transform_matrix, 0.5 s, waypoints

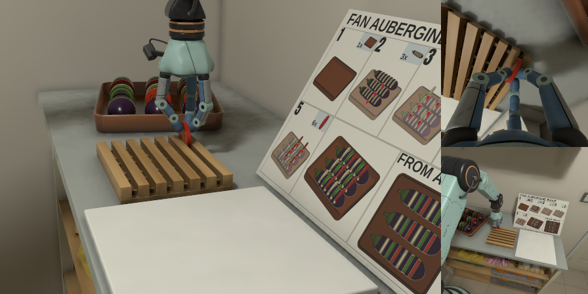R 536 -62 59, 0 0 -100, 100 0 0, 8, tips 0 -14 147, 8 6 147, -10 7 146. Base. Camera 246 -970 346, 34 88 -33, 93 -36 2
matrix: -0.002 1.000 0.000 0.536 1.000 0.002 0.001 -0.062 0.001 0.000 -1.000 0.059; gripper: 0.008; thumb: 0.000 -0.014 0.147; index: 0.008 0.006 0.147; middle: -0.010 0.007 0.146
base: 0.000 0.000 0.000

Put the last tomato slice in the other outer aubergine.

matrix: -0.002 1.000 0.001 0.536 1.000 0.002 0.001 -0.062 0.001 0.001 -1.000 0.070; gripper: 0.001; thumb: 0.000 -0.007 0.144; index: 0.003 0.001 0.143; middle: -0.005 0.002 0.143
